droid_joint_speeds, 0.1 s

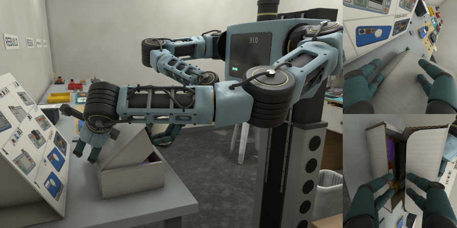R joints 87 9 -109 117 27 -97 115, 456 29 925, 83 0 -56, 56 0 83, 25, tips 19 -20 131, 19 21 130, -19 21 130, -19 -20 131. L joints 68 22 -66 54 113 -67 72, 607 23 922, 2 -79 -62, -59 -51 63, 75, tips 19 45 131, 19 -46 131, -19 -45 131, -19 47 131. Torso joints 674. Base. Camera 669 689 1166, -37 -89 -26, -92 38 0

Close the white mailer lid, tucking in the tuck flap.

[-0.15, -0.08, -0.12, -0.09, -0.15, 0.00, 0.09, 0.73, 0.000, 0.000, 0.000, 0.000, 0.000, 0.000, 0.000, 0.000, 0.000, 0.000, 0.000, 0.000, -0.06, 0.08, 0.03, 0.18, -0.04, 0.01, -0.31, 0.33, 0.000, 0.000, 0.000, 0.000, 0.000, 0.000, 0.000, 0.000, 0.000, 0.000, -0.009, -0.005, 0.000, 0.000, 0.000, 0.00]
